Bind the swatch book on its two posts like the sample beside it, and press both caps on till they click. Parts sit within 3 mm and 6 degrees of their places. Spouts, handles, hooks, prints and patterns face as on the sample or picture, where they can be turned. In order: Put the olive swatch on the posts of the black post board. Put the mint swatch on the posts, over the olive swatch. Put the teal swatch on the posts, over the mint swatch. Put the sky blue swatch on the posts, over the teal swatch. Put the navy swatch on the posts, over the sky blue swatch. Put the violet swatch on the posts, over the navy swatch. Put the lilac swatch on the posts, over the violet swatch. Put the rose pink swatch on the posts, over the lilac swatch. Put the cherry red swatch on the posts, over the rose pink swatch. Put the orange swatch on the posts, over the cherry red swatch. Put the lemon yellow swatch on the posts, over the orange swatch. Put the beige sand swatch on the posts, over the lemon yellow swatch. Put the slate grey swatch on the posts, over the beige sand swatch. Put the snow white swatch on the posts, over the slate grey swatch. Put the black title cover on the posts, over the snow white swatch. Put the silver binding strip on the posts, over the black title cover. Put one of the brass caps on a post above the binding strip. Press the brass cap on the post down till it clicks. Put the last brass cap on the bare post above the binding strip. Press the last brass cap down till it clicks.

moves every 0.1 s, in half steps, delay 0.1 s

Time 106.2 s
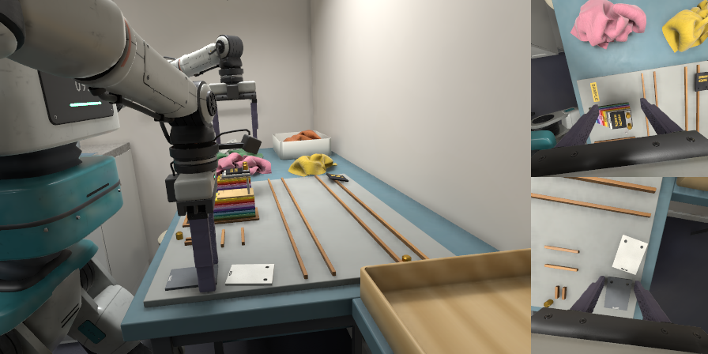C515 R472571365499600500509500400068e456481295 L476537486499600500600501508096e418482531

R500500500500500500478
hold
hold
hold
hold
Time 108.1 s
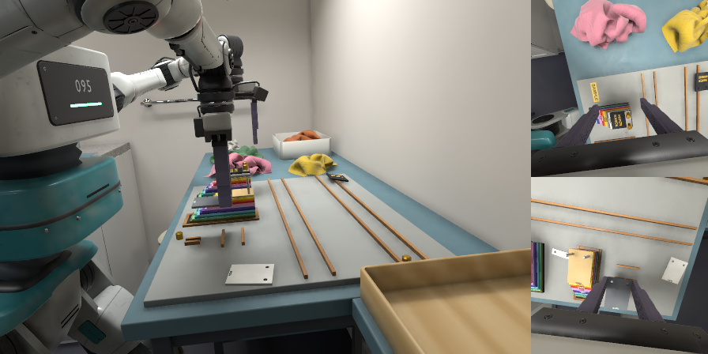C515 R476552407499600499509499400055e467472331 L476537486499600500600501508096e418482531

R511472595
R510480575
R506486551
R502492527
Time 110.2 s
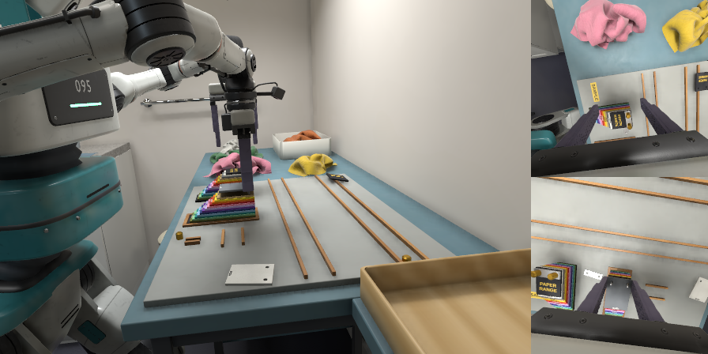C515 R486554429499600501508501400055e466478357 L476537486499600500600501508096e418482531

R500504500
hold
hold
hold
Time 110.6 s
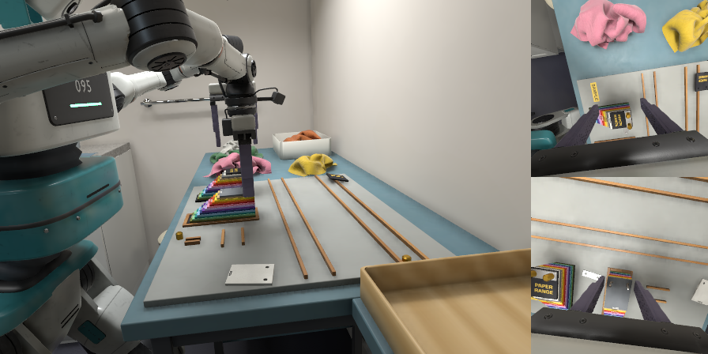C515 R486556429499600501509501400068e467479357 L476537486499600500600501508096e418482531

hold
R500474500
R501446498
R501422491500502500500
R502418478
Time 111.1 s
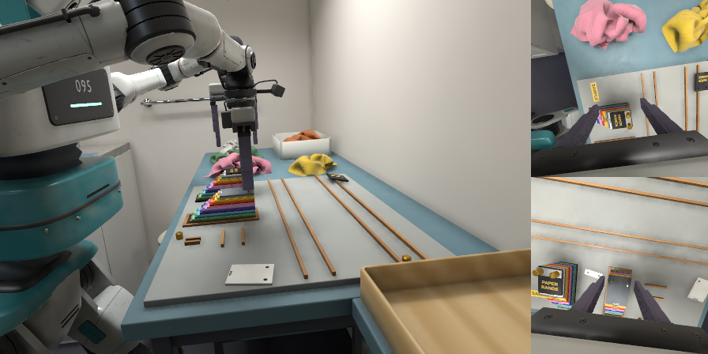C515 R486550429499600501509501400068e466477356 L476537486499600500600501508096e418482531

R508460443500504500500e501468446
R513514409500508500500
R515538394499508502500
R515542394499508502500
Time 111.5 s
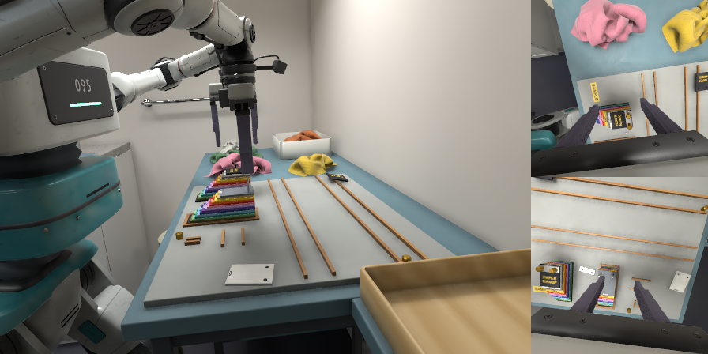C515 R488541417500600501505501400068e466470344 L476537486500600500600501508096e418482531

R514540395500508500500
R514540395498508499500
R514540395497508501500e485514415
R514540395499508502500e479512418
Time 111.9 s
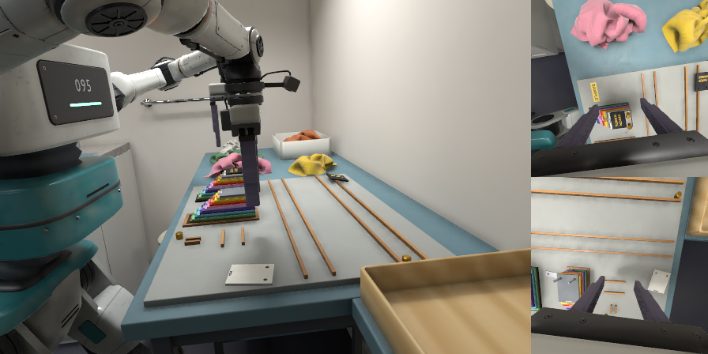C515 R491551393500600501499501400068e466474322 L476537486499600500600501508096e418482531

R516538396499508502500
R514536403498508499500
R510528421498508499500
R508520443
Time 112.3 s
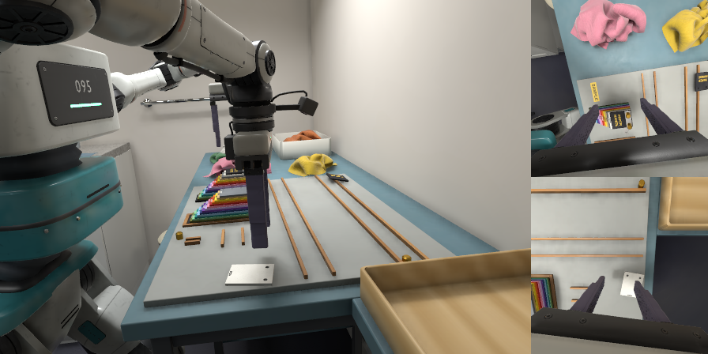C515 R494559370500600501493501400068e461478304 L476537486499600500600501508096e418482531

R504510472
R501504491
hold
hold
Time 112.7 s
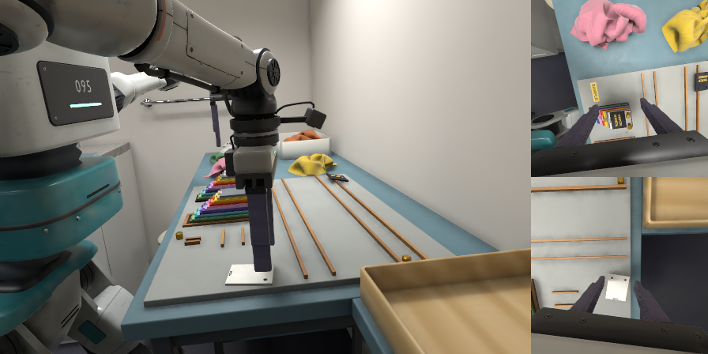C515 R495562363500600500491500400068e458480298 L476537486499600500600501508096e418482531

hold
R498522503
R497542505500502500500
R496538502
R500524500500500500500
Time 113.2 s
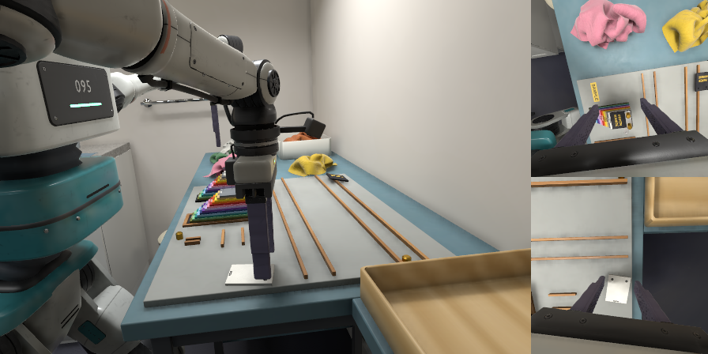C515 R495567363500600500490500400068e459482299 L476537486499600500600501508096e418482531

R500514500
R500508500
hold
hold
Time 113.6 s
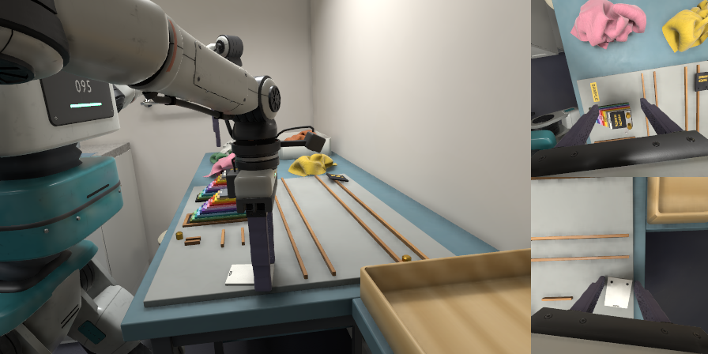C515 R495571363500600500490500400068e460484299 L476537486499600500600501508096e418482531

R500500500500500500479
hold
hold
hold
hold
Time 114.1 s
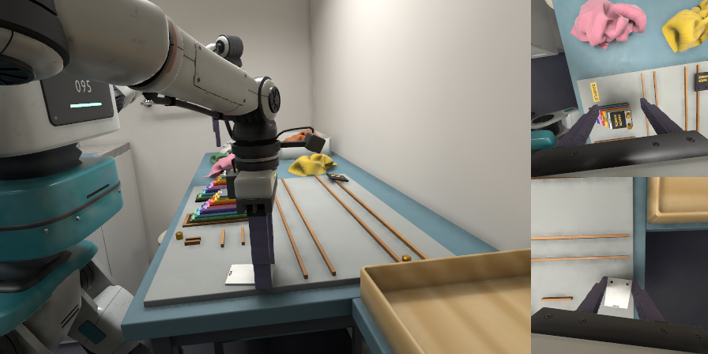C515 R495571363500600500491500400055e460484299 L476537486499600500600501508096e418482531

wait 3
R500474504
R498446515500498500500e499470509
R488434545500496500500e508464529
R481438575500494500500e517464551
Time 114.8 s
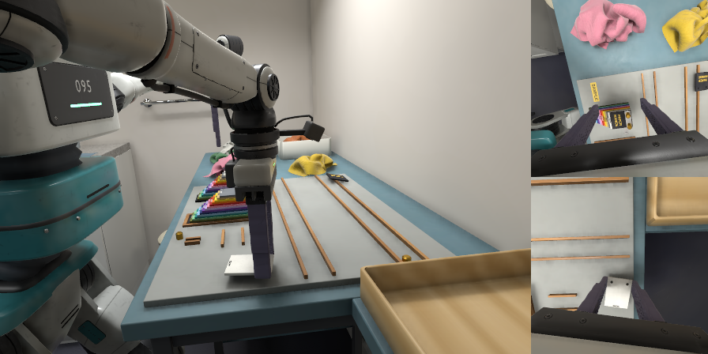C515 R494565365500600500491500400055e459481300 L476537486499600500600501508096e418482531

R477450597499492502500e525470573
R475464607499492502500e526478585
R473470611500492500500
R473470611503492499500
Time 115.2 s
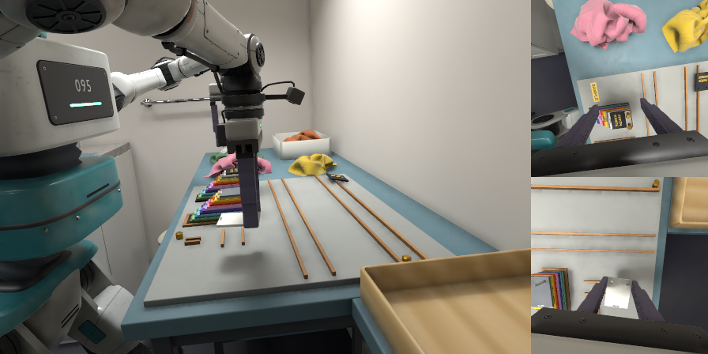C515 R489554385500600499497499400055e464474315 L476537486499600500600501508096e418482531

R473470611503490499500
R473470611502490501500
R474470609500492500500
R475476603501492498500e490488595
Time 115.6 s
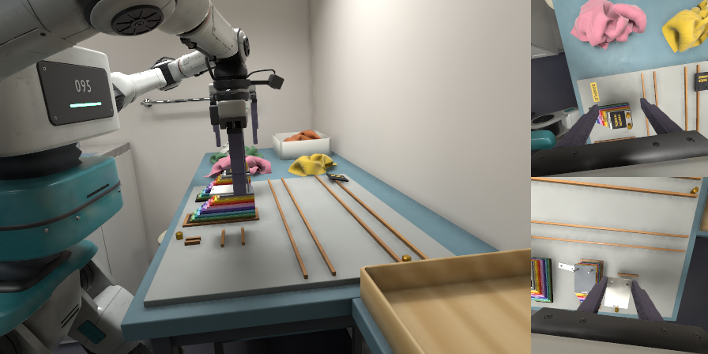C515 R483547409499600500504500400055e467472337 L476537486499600500600501508096e418482531

R481494578501494498500
R488512549503496499500 L500500500
R495514523
hold
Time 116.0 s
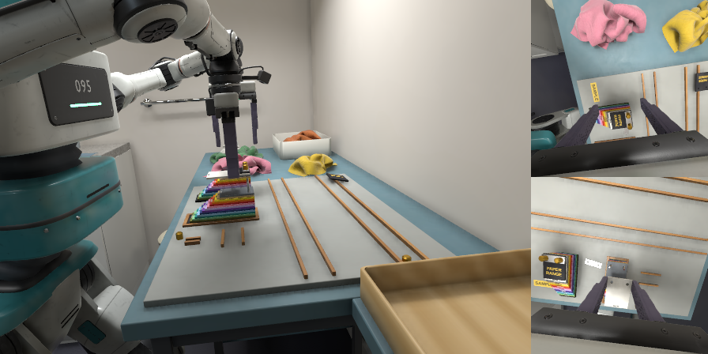C515 R479545427500600499508500400055e465472354 L476537486499600500600501508096e418482531

hold
hold
hold
R513502501
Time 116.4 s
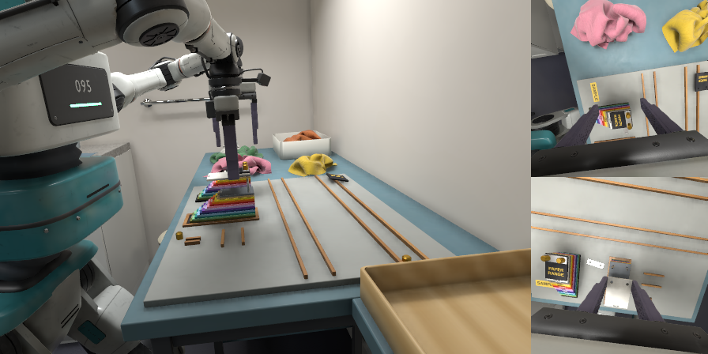C515 R479546428500600500509500400055e465472354 L476537486499600500600501508096e418482531

R528504504
R533506507498500499500
R532506506
R518508505
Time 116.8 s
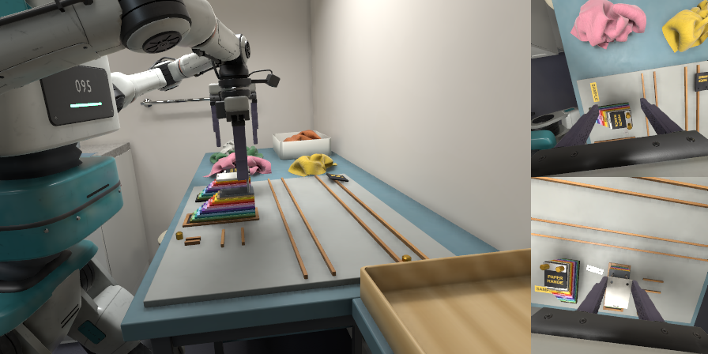C515 R484547429500600499508499400055e465474356 L476537486499600500600501508096e418482531

R506510502
R500514500
R500518500
R500526500
